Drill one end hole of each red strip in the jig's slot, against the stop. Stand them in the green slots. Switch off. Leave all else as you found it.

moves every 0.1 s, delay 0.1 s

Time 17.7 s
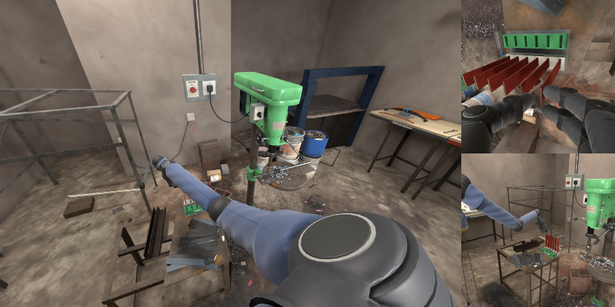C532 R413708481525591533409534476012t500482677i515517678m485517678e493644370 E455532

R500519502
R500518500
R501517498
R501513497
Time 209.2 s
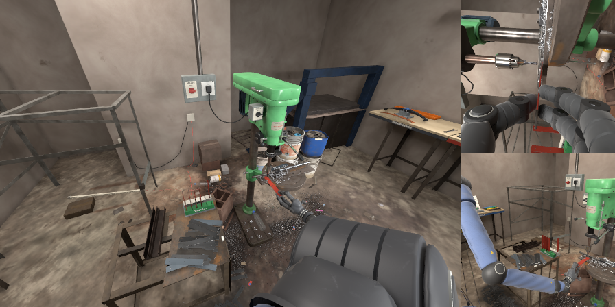C532 R586721470443495582497600505000t500490675i515510677m485509677e631657305 E455532

hold
R499498499
hold
hold
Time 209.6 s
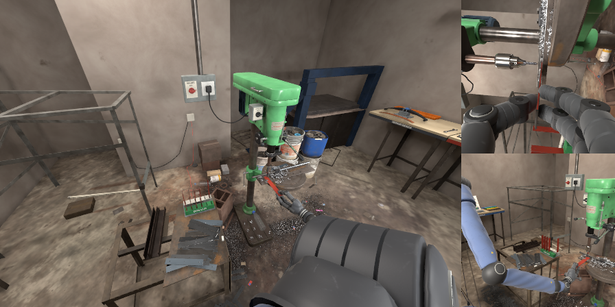C532 R585721470443495582497600505000t500490675i515510677m485509677e631657305 E455532

hold
Rt500520490i500480490m500480489
Rt500508496i500492496m500491496
Rt500499500i500501500m500501500
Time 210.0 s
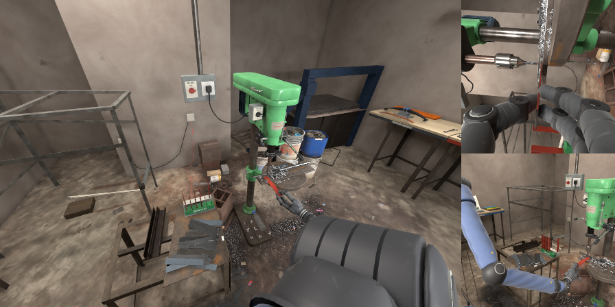C532 R585721470443495582497600505000t500490675i515510677m485509677e631657305 E455532

Rt500498500i500502500m500502500
Rt500497500i500503500m500503500
Rt500497500i500503500m500503500
Rt500495500i500505500m500505500
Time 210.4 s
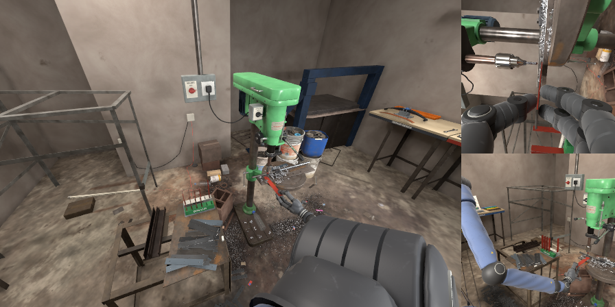C532 R585721470443495582497600505003t500487675i515513677m485512678e631657305 E455532

Rm500506500
Rt500497501m500505500
Rt500498501
R500499499t500495501i500504501m500504501
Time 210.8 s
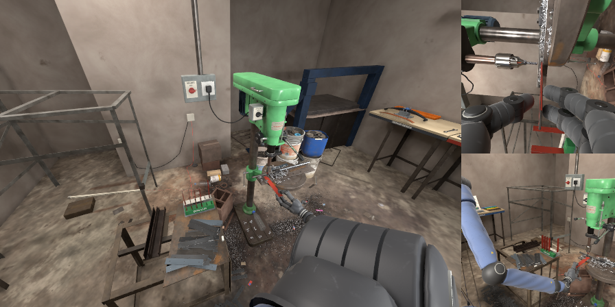C532 R585721470443495582497600505013t500482676i515517677m485518678e631657305 E455532

R501499495t500493500i500507500m500505500
R503499490t500494500
R506498482i500504500m500503500
R509497474
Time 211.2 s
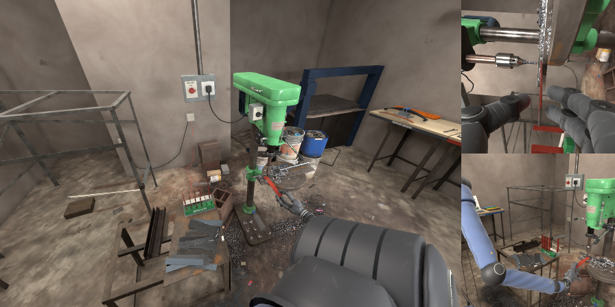C532 R586722468443495582497600505024t500476676i515523678m485523678e633656302 E455532

R513494470501500501500
R515488471501501501500
R518476482502501501500
R521463494502501501500
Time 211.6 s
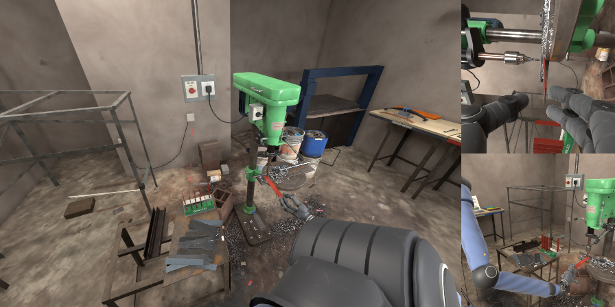C532 R592718456444494582497600505026t500475676i515523678m485523678e639653291 E455532

R521454504503502502500e512488492
R521451508503502502500e510490494
R521449510503502502500
R522448511503502502500
